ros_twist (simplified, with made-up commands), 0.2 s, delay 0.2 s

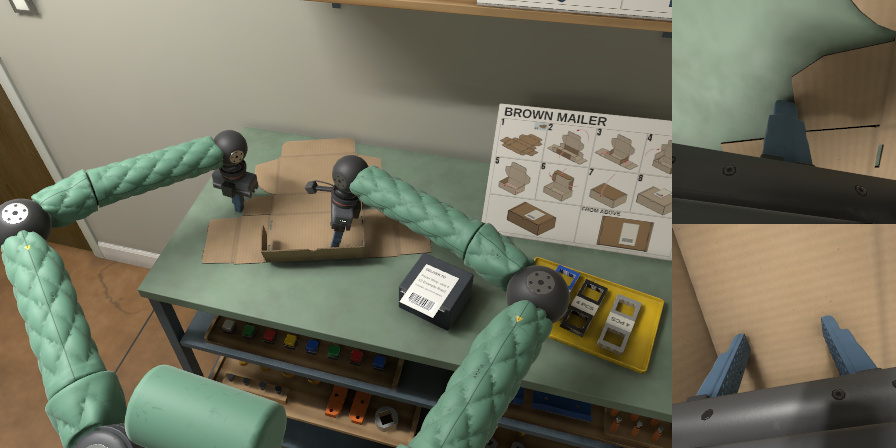R 786 66 943, -8 24 -97, 95 32 0, 71. L 816 353 939, -2 7 -100, -6 -100 -7, 0. Base. Camera -196 -347 2100, 64 26 -73, 31 -95 -7

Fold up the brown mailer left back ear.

right_twist: {linear: {x: 0.000, y: 0.000, z: 0.000}, angular: {x: 0.00, y: 0.00, z: 0.00}}
right_gripper: {position: 0.071}
left_twist: {linear: {x: 0.007, y: -0.022, z: 0.080}, angular: {x: -0.17, y: -0.06, z: 0.01}}
left_gripper: {position: 0.000}
cmd_vel: {linear: {x: 0.000, y: 0.000}, angular: {z: 0.00}}
